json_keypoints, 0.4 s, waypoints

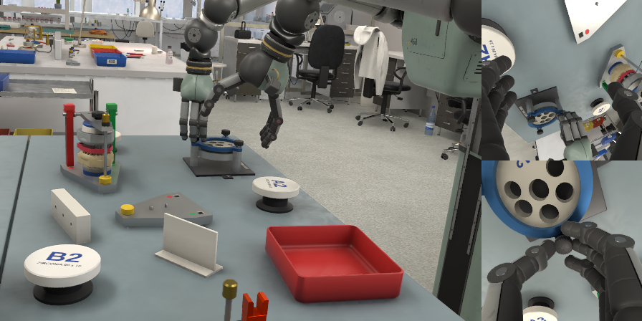R 663 -34 943, 1 0 -100, 17 99 0, 16, tips 0 -15 144, 23 9 144, 0 18 147, -23 9 144. L 599 230 1034, 35 -22 -91, 93 1 36, 109, tips 0 64 145, 23 -63 146, 0 -63 146, -23 -63 146. Base. Camera 737 1217 1241, -14 -95 -27, -99 13 8
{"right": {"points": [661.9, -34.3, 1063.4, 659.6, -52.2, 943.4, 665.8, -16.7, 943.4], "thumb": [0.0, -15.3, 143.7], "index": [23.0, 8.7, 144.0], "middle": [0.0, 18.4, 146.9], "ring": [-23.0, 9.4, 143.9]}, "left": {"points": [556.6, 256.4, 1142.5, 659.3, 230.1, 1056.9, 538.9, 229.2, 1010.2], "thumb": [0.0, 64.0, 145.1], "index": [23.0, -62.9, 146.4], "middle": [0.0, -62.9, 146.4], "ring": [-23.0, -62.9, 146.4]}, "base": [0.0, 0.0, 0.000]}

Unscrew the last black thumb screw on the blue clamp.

{"right": {"points": [659.8, -32.6, 1063.7, 667.1, -40.1, 943.7, 652.4, -24.2, 943.7], "thumb": [0.0, -5.6, 139.9], "index": [23.0, 8.0, 143.7], "middle": [0.0, 6.6, 143.4], "ring": [-23.0, 8.7, 143.6]}, "left": {"points": [556.1, 256.6, 1143.0, 658.8, 230.3, 1057.4, 538.6, 229.4, 1010.7], "thumb": [0.0, 64.5, 144.7], "index": [23.0, -62.5, 146.2], "middle": [0.0, -62.5, 146.2], "ring": [-23.0, -62.5, 146.2]}, "base": [0.1, 0.0, 0.000]}
